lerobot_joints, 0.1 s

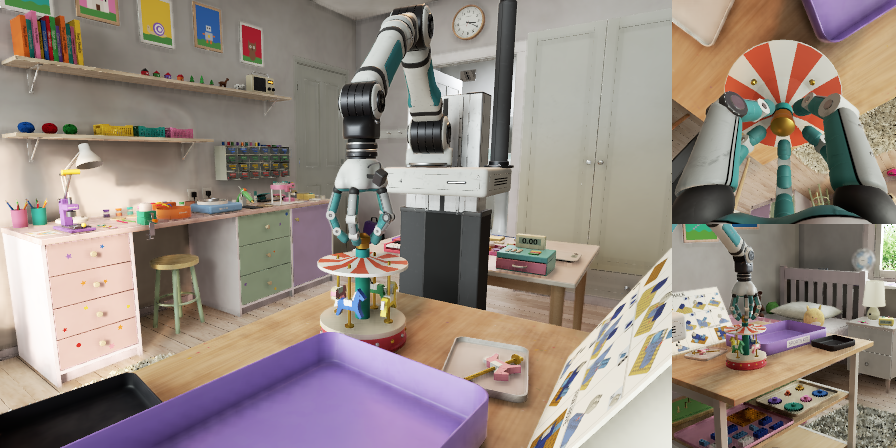R joints -11 40 88 0 52 104, 631 118 210, 0 0 -100, -6 -100 0, 47, tips 0 -31 147, 29 -9 146, 19 26 147, -18 26 147, -30 -10 147. Torso joints 702. Base. Camera 1311 545 362, -80 -58 -16, -58 81 -1
{"j1.pos": -11.2, "j2.pos": 40.3, "j3.pos": 88.3, "j4.pos": 0.2, "j5.pos": 52.2, "j6.pos": 104.3, "grip.pos": 30, "thumb_x.pos": 0.0, "thumb_y.pos": -30.8, "thumb_z.pos": 146.6, "index_x.pos": 28.9, "index_y.pos": -9.3, "index_z.pos": 146.4, "middle_x.pos": 18.8, "middle_y.pos": 25.8, "middle_z.pos": 146.7, "ring_x.pos": -18.5, "ring_y.pos": 25.7, "ring_z.pos": 147.0, "little_x.pos": -29.5, "little_y.pos": -9.8, "little_z.pos": 146.9, "t1.pos": 701.5, "forward.pos": 0.0, "left.pos": 0.0, "turn_left.pos": 0.0}

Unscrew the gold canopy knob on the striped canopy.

{"j1.pos": -11.2, "j2.pos": 40.3, "j3.pos": 88.4, "j4.pos": 0.3, "j5.pos": 52.1, "j6.pos": 130.7, "grip.pos": 30, "thumb_x.pos": 0.0, "thumb_y.pos": -30.7, "thumb_z.pos": 146.6, "index_x.pos": 29.2, "index_y.pos": -9.5, "index_z.pos": 146.5, "middle_x.pos": 18.4, "middle_y.pos": 26.1, "middle_z.pos": 146.1, "ring_x.pos": -18.3, "ring_y.pos": 25.6, "ring_z.pos": 147.0, "little_x.pos": -29.4, "little_y.pos": -9.8, "little_z.pos": 147.0, "t1.pos": 701.5, "forward.pos": 0.0, "left.pos": 0.0, "turn_left.pos": 0.0}
